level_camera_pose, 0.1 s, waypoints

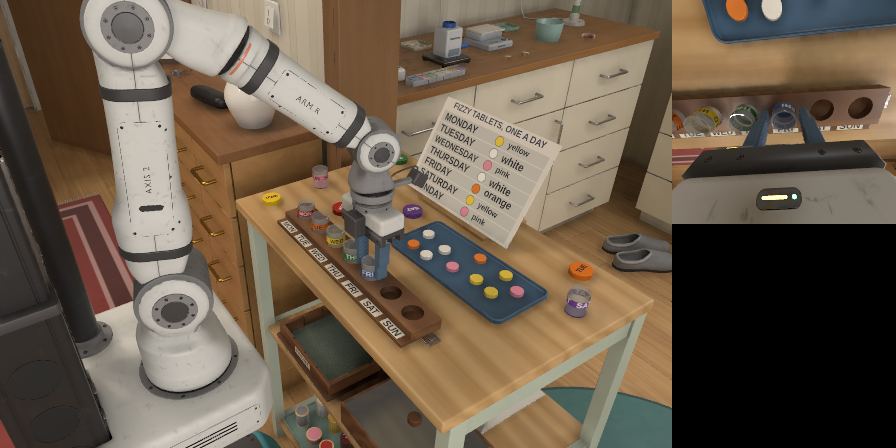R 49 583 772, 0 100 0, 55 0 -84, 42. Base. Camera 627, -1 54 84, 100 2 0
R512646443500600500555500416042 B500500500

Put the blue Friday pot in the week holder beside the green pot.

R512646443500600500554500416043
